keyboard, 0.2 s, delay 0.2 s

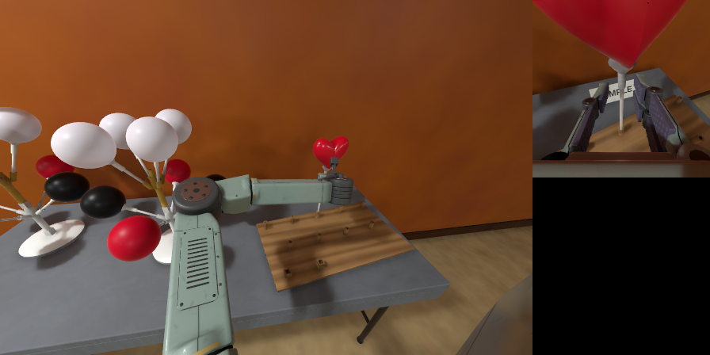R 244 376 620, 18 38 91, 98 0 -19, 36. Base. Camera 639, 0 52 85, 100 0 0

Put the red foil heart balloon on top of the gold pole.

> d2 f4 w11 x10
